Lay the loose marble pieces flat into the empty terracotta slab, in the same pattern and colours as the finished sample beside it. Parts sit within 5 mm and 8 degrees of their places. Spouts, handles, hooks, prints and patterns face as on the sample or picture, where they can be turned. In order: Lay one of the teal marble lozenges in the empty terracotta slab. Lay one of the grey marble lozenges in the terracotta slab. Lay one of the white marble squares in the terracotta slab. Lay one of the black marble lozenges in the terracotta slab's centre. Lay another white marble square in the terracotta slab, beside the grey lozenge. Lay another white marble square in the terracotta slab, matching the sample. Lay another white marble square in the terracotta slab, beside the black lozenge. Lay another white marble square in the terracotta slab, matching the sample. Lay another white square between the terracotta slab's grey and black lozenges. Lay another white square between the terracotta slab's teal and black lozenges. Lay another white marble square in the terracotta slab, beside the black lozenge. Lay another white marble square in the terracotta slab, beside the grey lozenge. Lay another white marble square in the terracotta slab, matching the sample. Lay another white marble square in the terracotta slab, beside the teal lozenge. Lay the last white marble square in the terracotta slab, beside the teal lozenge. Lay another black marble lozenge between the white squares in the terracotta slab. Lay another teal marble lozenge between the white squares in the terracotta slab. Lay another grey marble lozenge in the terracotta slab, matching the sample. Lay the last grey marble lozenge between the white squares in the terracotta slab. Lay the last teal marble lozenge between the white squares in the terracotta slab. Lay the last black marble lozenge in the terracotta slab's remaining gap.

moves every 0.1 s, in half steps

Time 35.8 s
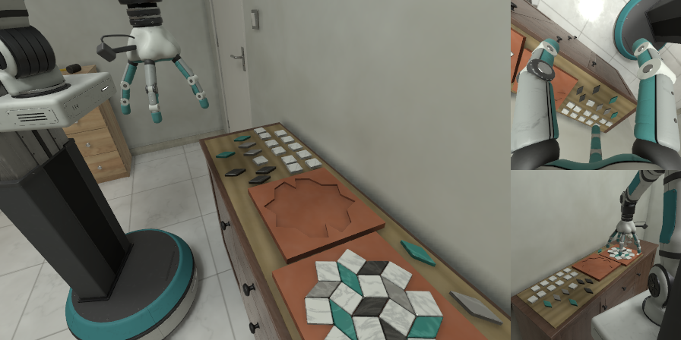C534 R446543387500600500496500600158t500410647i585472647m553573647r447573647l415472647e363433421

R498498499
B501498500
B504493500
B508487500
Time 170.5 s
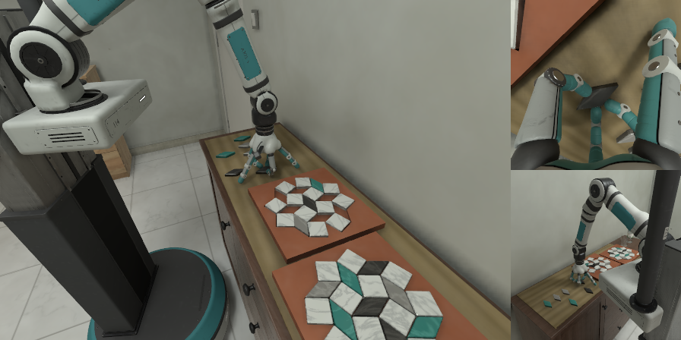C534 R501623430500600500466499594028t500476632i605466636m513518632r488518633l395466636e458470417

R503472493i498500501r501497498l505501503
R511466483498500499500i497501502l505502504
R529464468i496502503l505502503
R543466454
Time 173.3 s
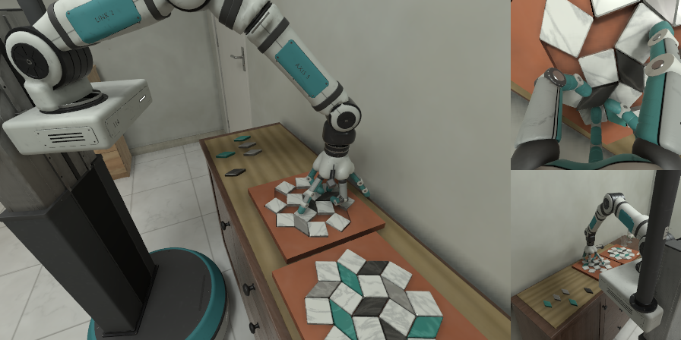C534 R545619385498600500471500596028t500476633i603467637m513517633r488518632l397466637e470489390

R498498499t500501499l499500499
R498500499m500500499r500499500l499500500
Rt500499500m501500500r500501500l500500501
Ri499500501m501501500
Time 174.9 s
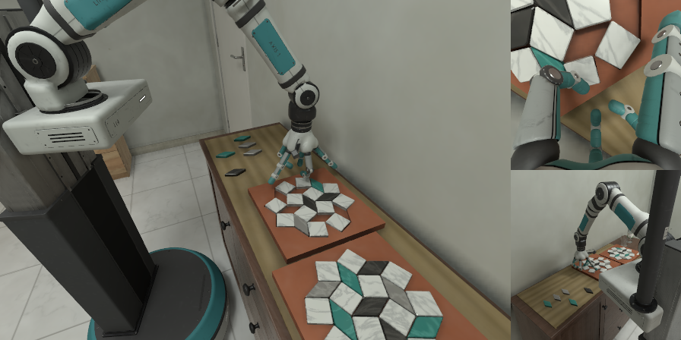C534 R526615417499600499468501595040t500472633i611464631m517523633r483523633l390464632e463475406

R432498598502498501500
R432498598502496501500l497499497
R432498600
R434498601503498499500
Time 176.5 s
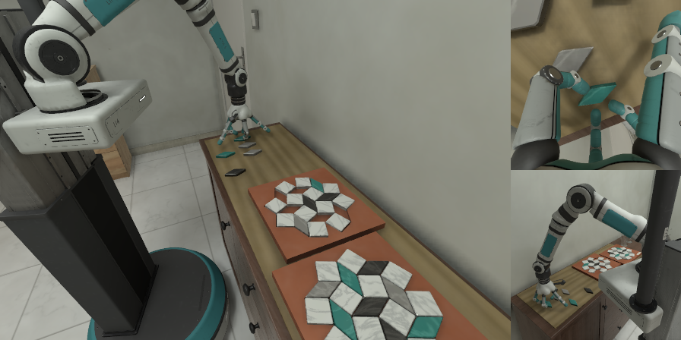C534 R476621494500600500460500592040t500472633i611464631m517523633r483523633l387463629e438473452

hold
hold
hold
R498498499
R500506500500502500500t500504500m498497500r502497500
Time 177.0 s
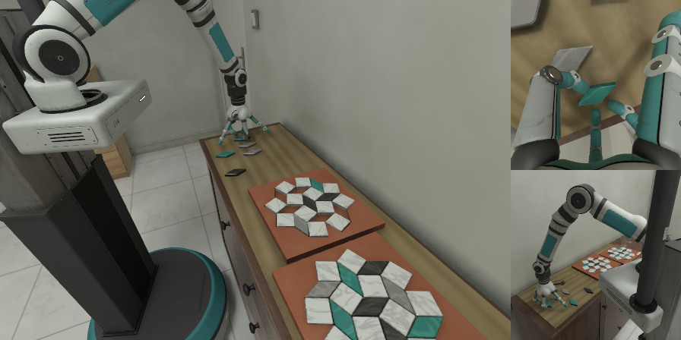C534 R477621494499600500460500592040t500472633i611464631m517523633r483523633l387463629e438474452

R501518503500506500500t500505500m497496500r503496500
R502520501501506498500t500505500m497496500r503496500
R500510500t500504500m497495500r503496500
Rt500504500m497495500r503496500
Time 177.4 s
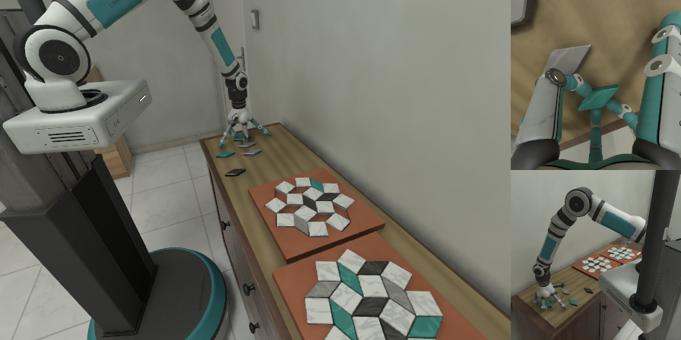C534 R477625495500600500463500593030t500477633i611464631m514519633r486519633l387463629e439476454

R498496499500500500500t500500499m499499499r501499499l501500501
R499498497t500502498i499500501m498498497r501499498l503501503
Ri497501503l505502505
Rt500503498i496501504m498497498r502497498l506502505
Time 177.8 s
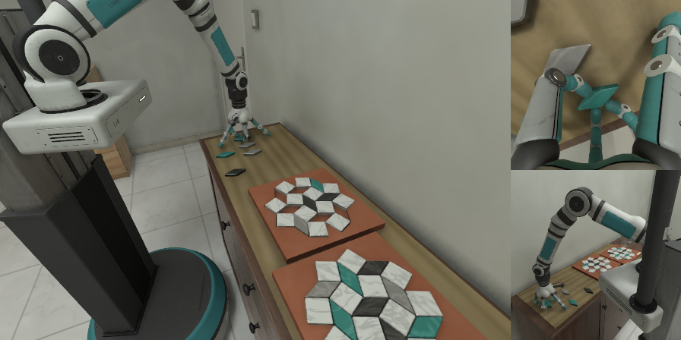C534 R477625495500600500463500593029t500477632i610464632m513518633r487518632l389464631e439476454

Rt500503499i496501504r502497499l505502504
R498494499l504501503
R498486499i498501502l505502504
R500476494i498501502l506502504
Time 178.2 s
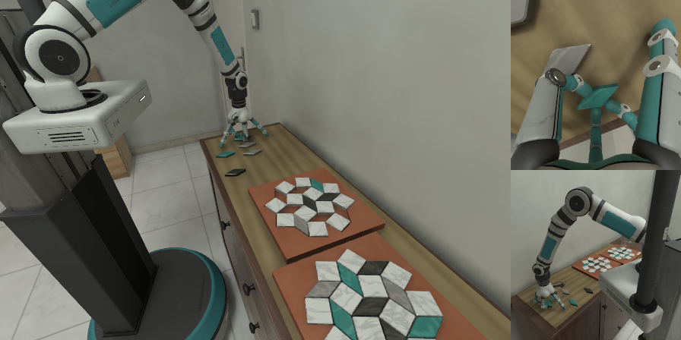C534 R477624495500600500463500593029t500477633i605466636m513518633r487518633l395466636e439476453

R505468487
R511464472i499500500l503501502
R518464453l503501502
R528468432
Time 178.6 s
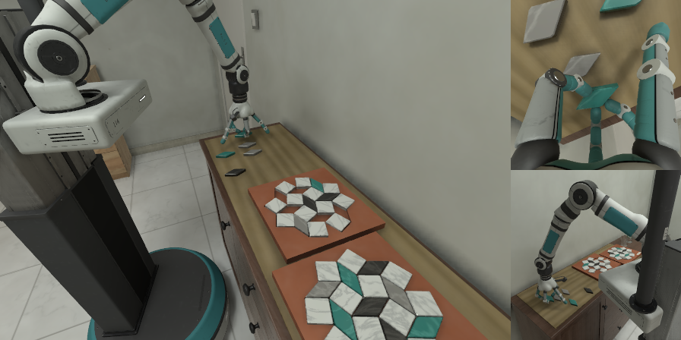C534 R480616489500600500463500593029t500477633i601467639m513518633r487518633l401468640e439469448

R540474412
R545480399500502500500
R548486392
R549490388
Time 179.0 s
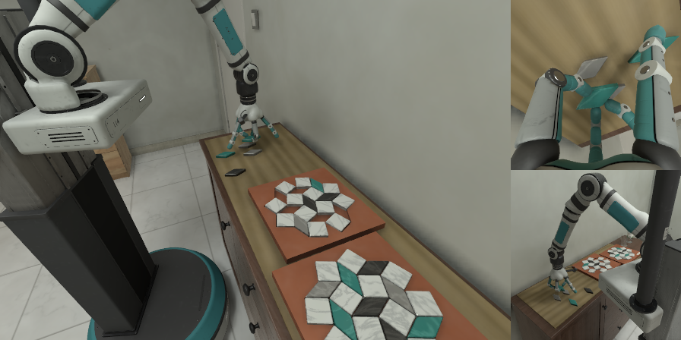C534 R490612468500600501464499593029t500477633i600467640m513518633r487518633l402468641e444464436

R549492388
R549496388
R549498388
R549498388
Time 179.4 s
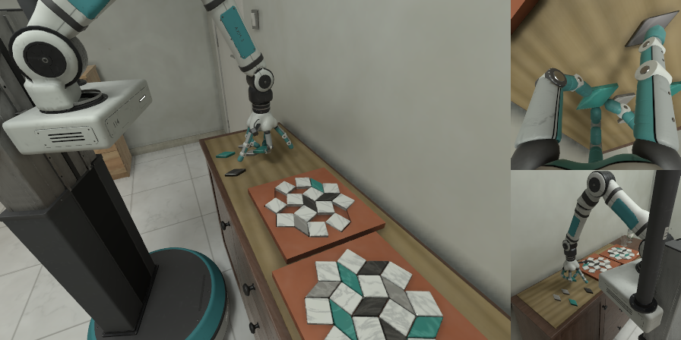C534 R501612443500600501464499593029t500477633i600467640m513518633r487518633l402468641e451463422

R548498390
R548498390498502499500
R549498388m499498499r501497498
R549498388
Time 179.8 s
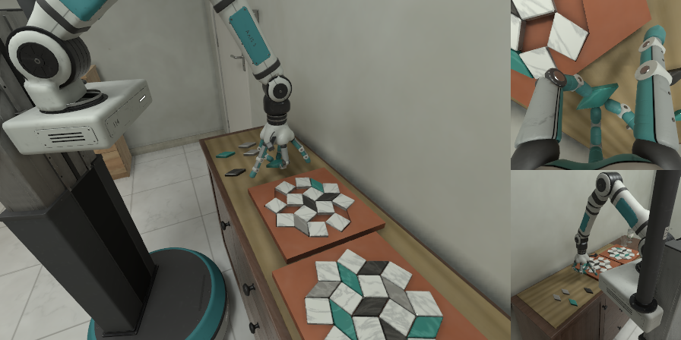C534 R512612418500600500465499594029t500477633i600467640m513518633r487518633l402468641e456465408

R549496388500500500500
R549498388
R549500388
R548502392
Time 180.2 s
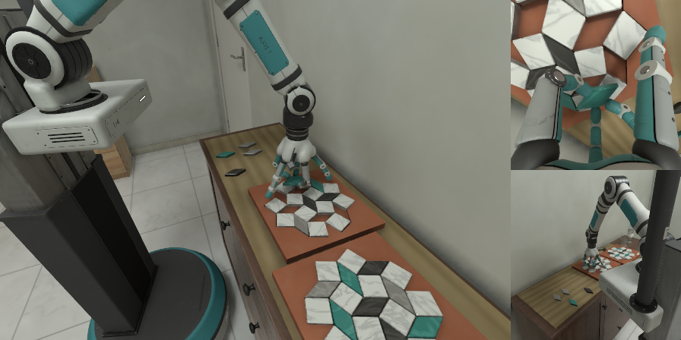C534 R523612393499600501465499594029t500477633i600467640m513518633r487518633l402468641e460469394

R547502394
R543504403500502500500
R537508415
R527510435
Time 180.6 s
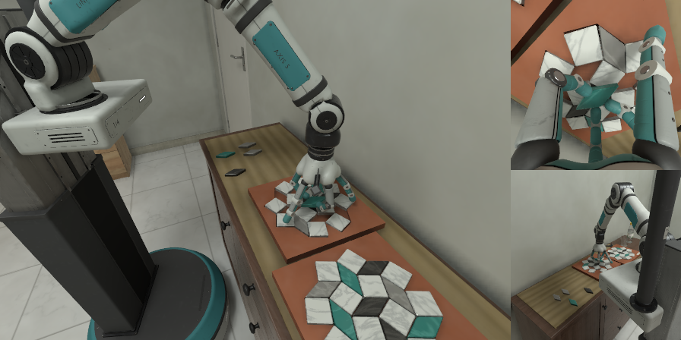C534 R533613371499600501466498594029t500477633i600467640m513518633r487518633l402468641e464477382

R518512458
R510510478
R502504490t500504497m500498499r500497498
R499498497499500497500
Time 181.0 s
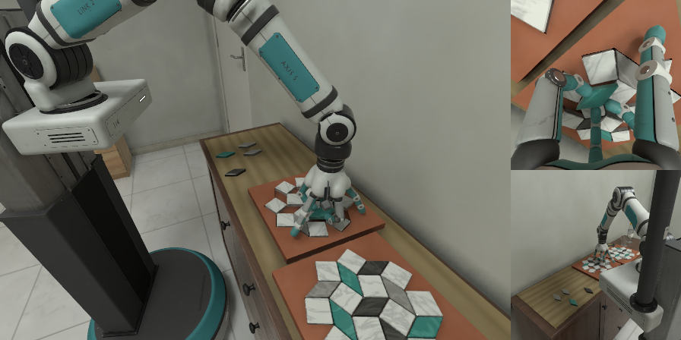C534 R536616365499600501466499594029t500477633i600467640m513518633r487518633l402468641e465481379

hold
hold
R497500501500498500500t500503498m500498500r501497499
R497504503500494500500i505499496l499499499
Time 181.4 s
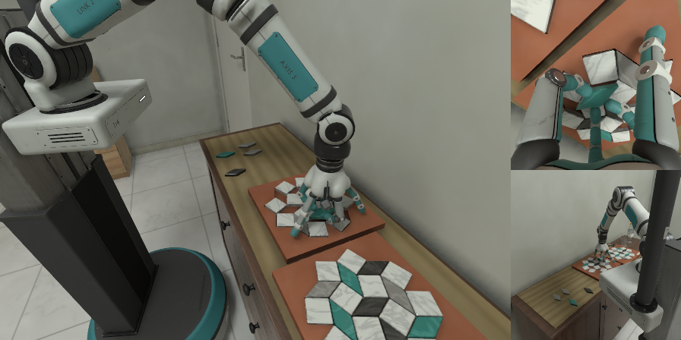C534 R536616365500600501465499594029t500477632i600467640m514518633r486518633l402468641e465481379

R497510503i506498495l497499498
R497514501i507498495r501498499
R498510499l496499498
R498506499t500502499i506498495l497499498
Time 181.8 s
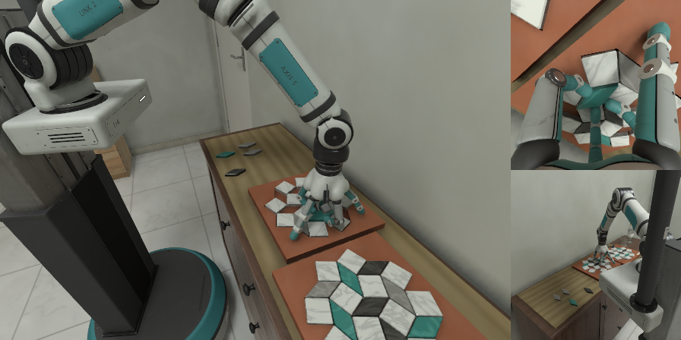C534 R536619366500600501463499593029t500477632i604466637m514518634r486518633l399467639e466483379

Rm499499499l498499498
Rl498499498
Ri503499497
R498498499
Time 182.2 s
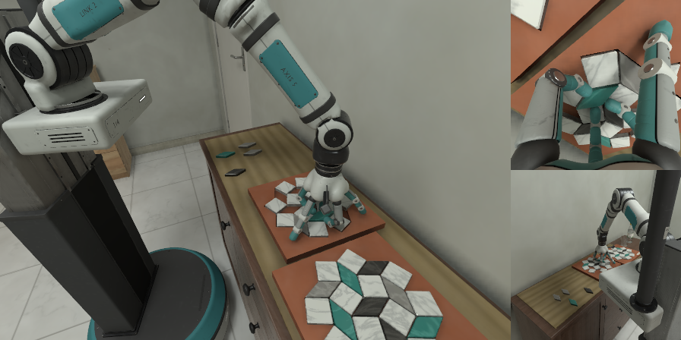C534 R536619366500600501463499593029t500477633i604466637m514518634r486518633l396466637e466483379

Ri503499497r501499499
R498500499t500501500i501500499
Rt500499500i501500499m500501500r500501500l501500500
Rm501501500r499501500
R498496499t500498500i503499498
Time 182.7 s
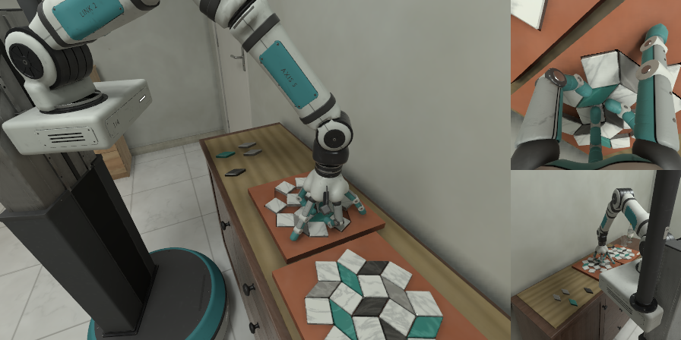C534 R536619366500600501463499593030t500477633i601467639m514518633r486518633l397466637e466483379

R498490499t500498500m501502500r499501500
R497482501t500497500i505498496m502503500r498503500l497499499
R495478507t500496500i506498495m503504500r497504500l495499497
R490482515i507498494m502503499r498504500l493498495
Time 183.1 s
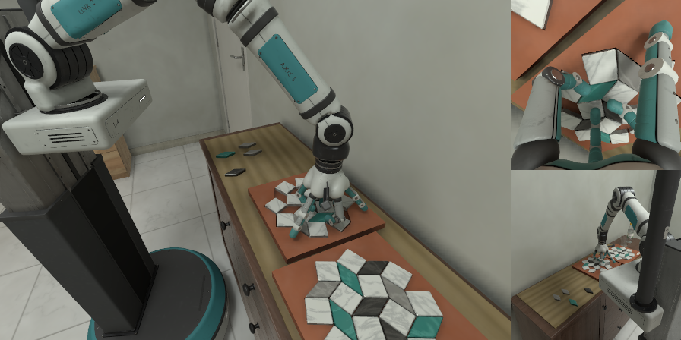C534 R535616366500600501463499593037t500473633i604466637m516521634r484521633l393465634e465481380

R482488531i507498494l495499496
R474494550i507498494l494498494
R464498572i504499497l497499497
R455498585500502500500i503499497
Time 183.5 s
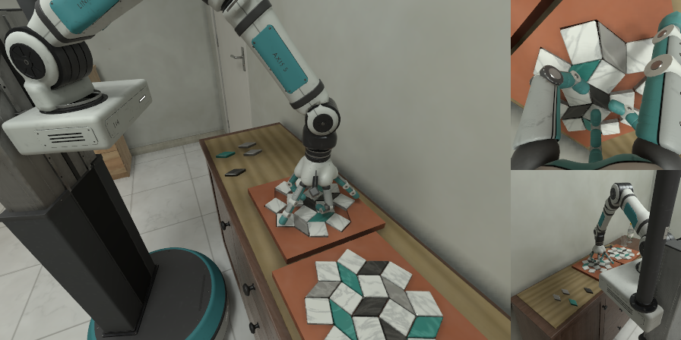C534 R530615377500600501463499593041t500472633i611464631m517523633r483523633l388464630e463476386

R450498597l499500499
R449498600
R449498600
R449498600500502500500
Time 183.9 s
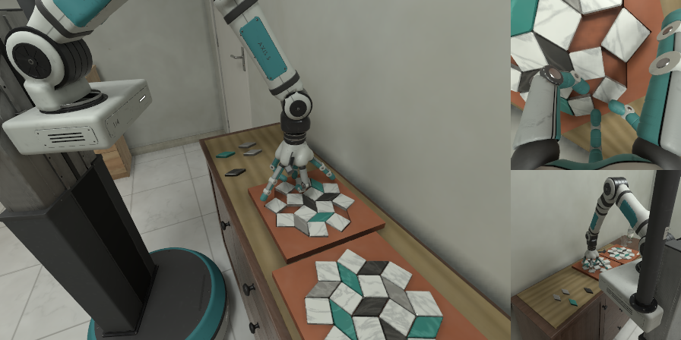C534 R521615397500600500464500593041t500471633i612464630m517523633r483523633l388464629e460469398

R447500600
R449498600
R449498600
R449498600502502501500
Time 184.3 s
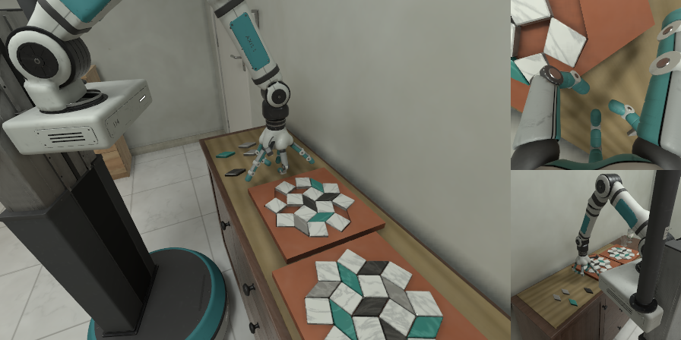C534 R510615420500600500465500594041t500471633i612464629m517523633r483523633l387464629e456466411

R450500598
R448500598
R448504596
R452508593500502500500
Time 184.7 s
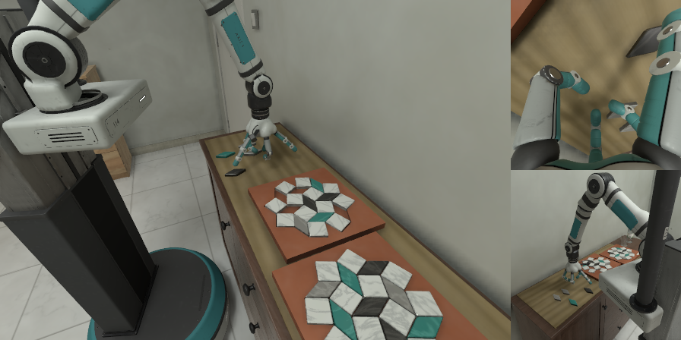C534 R497616445500600500466500594041t500471633i612464629m517523633r483523633l387464629e451465425

R458512582
R465514568
R474518546
R486518527
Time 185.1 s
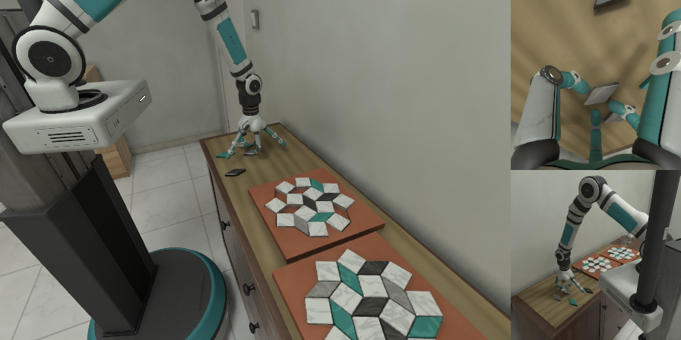C534 R490620461500600499467501594041t500471633i612464629m517523633r483523633l387464629e448468435

R493510512
hold
R497498497
hold
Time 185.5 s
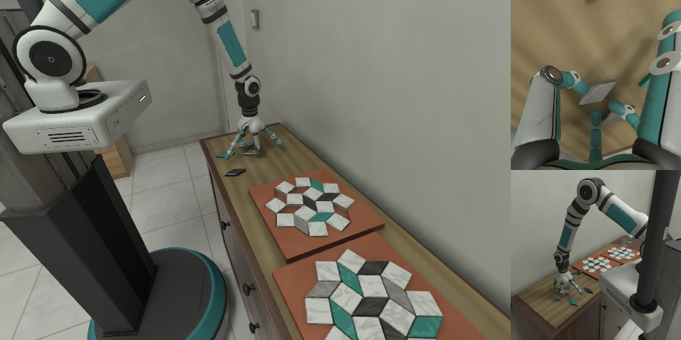C534 R489621462500600500467500594041t500471633i612464629m517523633r483523633l387464629e448469436

hold
hold
hold
R499496497
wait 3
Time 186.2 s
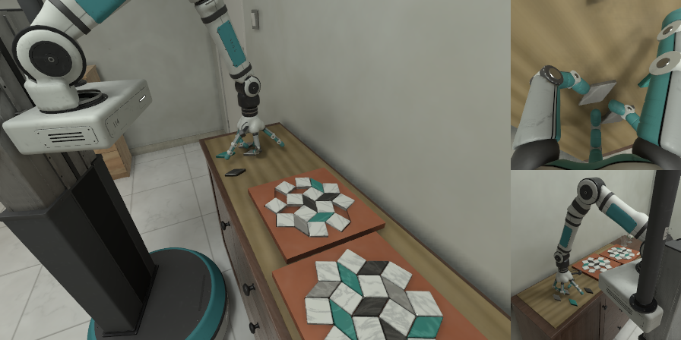C534 R489621462500600500467500594041t500471633i612464629m517523633r483523633l387464629e448469436

R499512497500498500500t500504500m498497500r503497500
R500524500500496500500t500505500m497496500r503495500
R500518500t500505500m497496500r503495500
Rt500505500m497496500r503495499
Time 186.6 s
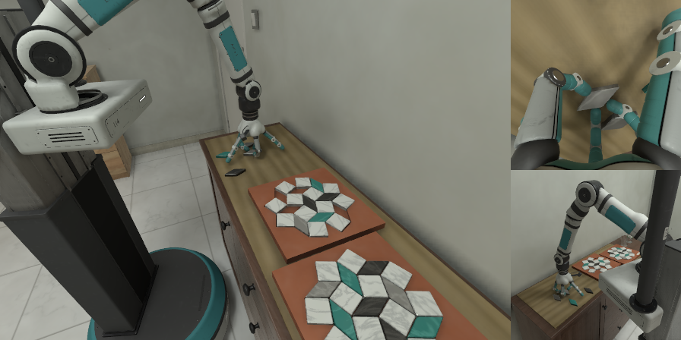C534 R489624462500600499465500594033t500475633i612464629m515520633r485520633l387464629e450472437

Rt500504500m497496500r504495499
R497498497t500500499m499499499r501499499
Rt500502497i496501503m498498497r502498497l504501504
Ri494502505l506502505
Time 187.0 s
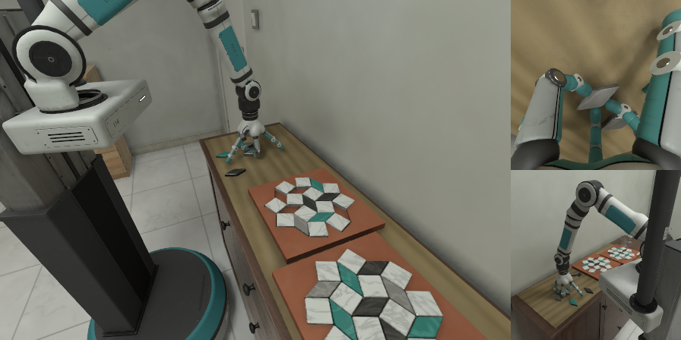C534 R489625462500600500465500594029t500477633i611464630m514518633r487518633l388464630e450471437

Rt500503498i494502505m498497498r502497498l506502505
R499496497t500503499i494502505m498497499r502497499l506502505
R498490499i494502505l506502505
R499482497i494502504l506502505
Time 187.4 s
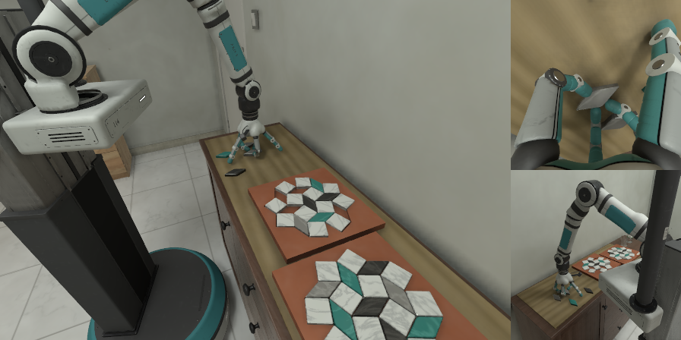C534 R489624462500600500465500594029t500477632i605466636m513518633r487518633l394466635e449471437

R503472493500504500500i495502503l504501503
R508464484500508500500
R519464467500518500500i498501502l500500499
R533466448500528500500
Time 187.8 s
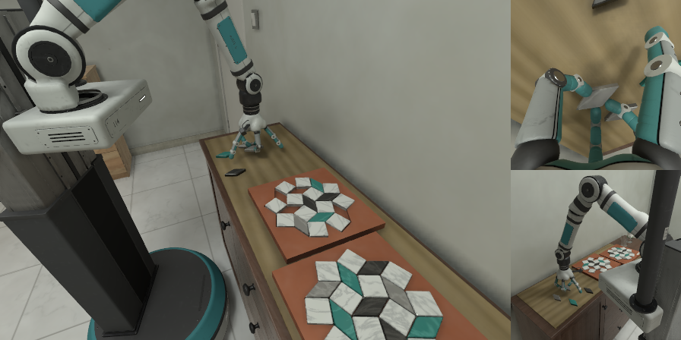C534 R492617459500600500472500596029t500477633i599468640m513518633r487518633l400467639e448466433

R545472432500536500500i498500501l501500501
R553478417499542502500i499500500l503501502
R561482408499544502500
R562486404500544500500l501500500
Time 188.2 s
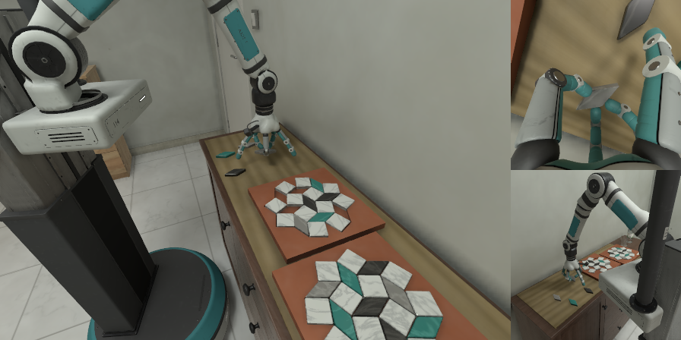C534 R503612441499600500503500600029t500477633i598468641m513518633r487518633l402468641e452464421

R563492402498544499500l501500500
R563496402498544499500
R563498402500544500500
R563498402500544500500
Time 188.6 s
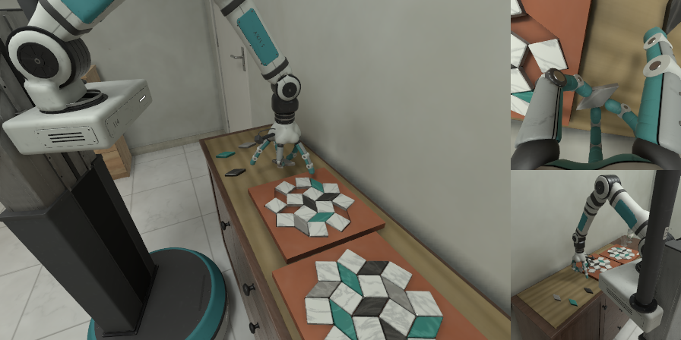C534 R518612419498600500536500593029t500477633i598468640m513518633r487518633l403468641e458468408

R563498402497542501500
R563498402497542501500
R563500402500544500500
R563500402500544500500
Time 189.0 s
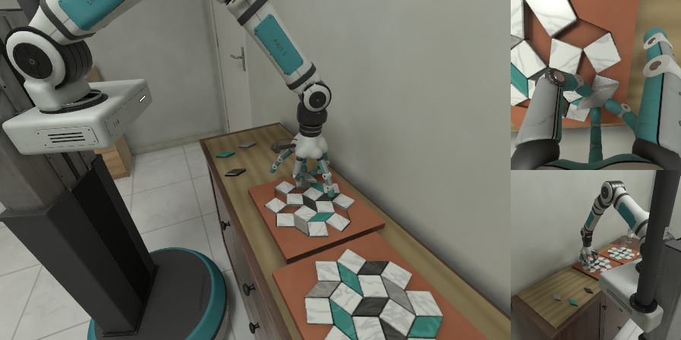C534 R532612398497600501565501576029t500477633i598468640m513518633r487518633l403468641e464475396

R562502404498544499500
R558504409498544499500
R550506420500542500500
R542508435500538500500
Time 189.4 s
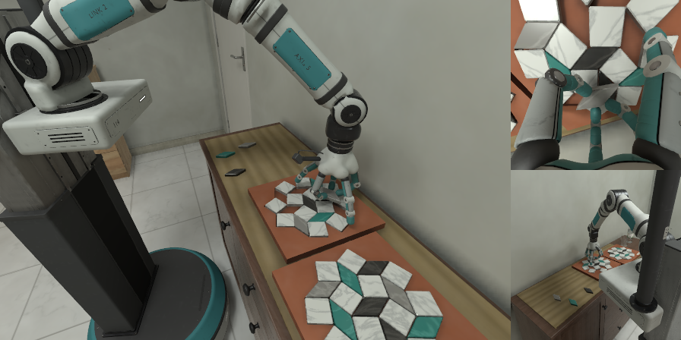C534 R544613379497600501585502553029t500477633i598468640m513518633r487518633l403468641e468486386

R530512454498530499500
R518512470499522497500m499497498r501497499
R507506488
hold
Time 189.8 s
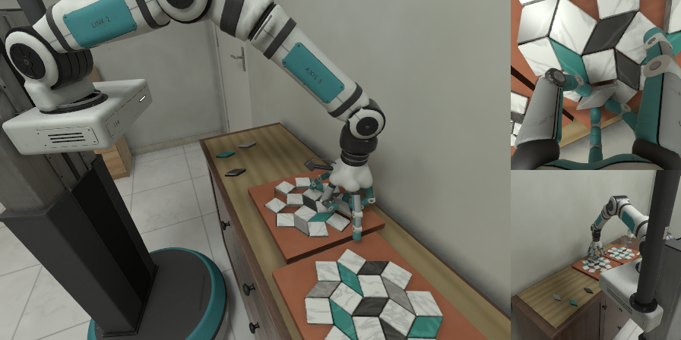C534 R550616370497600502594502534029t500477633i598468640m513518633r487518633l403468641e470493382

R497498501500500500500
hold
hold
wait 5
R498502499501498498500r500497498l499500500
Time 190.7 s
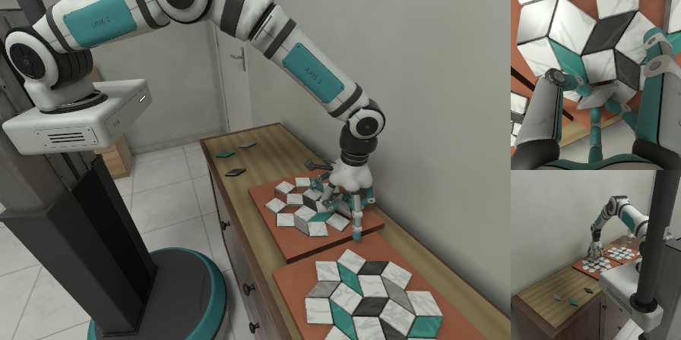C534 R550616370498600502594502534029t500477633i598468640m513518633r487517633l403468641e470493382

R498506499499496497500t500502499i501499499m500497499l498500499
R498510499i502499499r500498499l497499498
R500512500i503499498m500498499l497499498
R500510500i503499498l497499498
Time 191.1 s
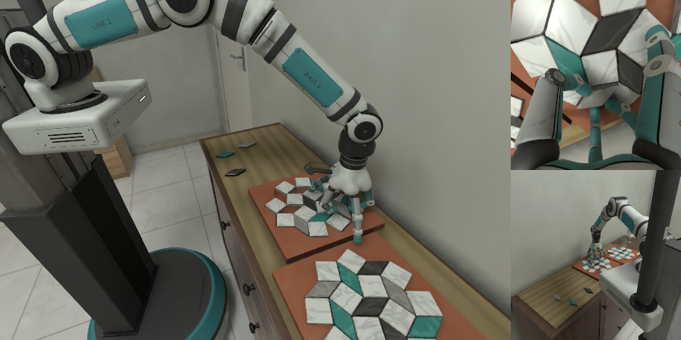C534 R550619370498600501593501536029t500477633i600467639m514517633r486517633l400467639e470495382

R498506499i503499498l497499498
Ri503499498l497499498
Rr501499499
Rm499499499
Ri501500499l499500499
Rt500502499
R498500499t500501500m500499500r500499500
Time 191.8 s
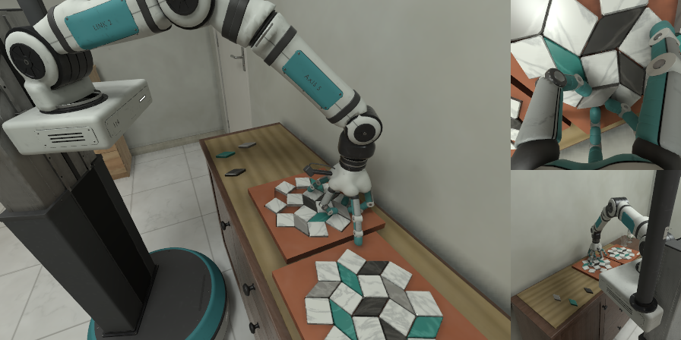C534 R550619370498600501593501536029t500477633i604466636m514518633r486517633l397466637e471495382

Rt500499500i500500501m501500500r500501500l500500501
Rm501501500
R498496499t500498500r499501500l501500501
R498490499t500498500i500500499m501502500r499501500
